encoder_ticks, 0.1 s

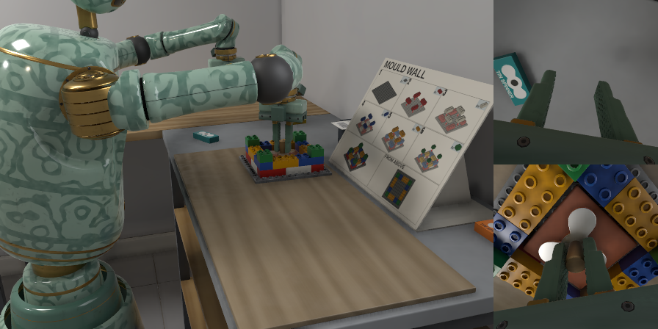R joints 111 13 -96 79 129 -105 51, 568 -34 61, -2 0 -100, 74 -67 -1, 17. L joints 105 59 -78 91 134 -126 -21, 561 366 115, 0 -1 -100, 99 -14 1, 41. Torso joints 186. Base. Camera 63 -1149 459, 32 88 -34, 93 -35 -3
3310,2197,954,2952,3521,857,2630,17,3241,2715,1166,3082,3578,612,1809,41,186,0,0,2048

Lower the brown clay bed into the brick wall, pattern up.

3298,2196,952,2953,3506,867,2628,1,3241,2715,1166,3082,3578,612,1809,41,186,0,0,2048
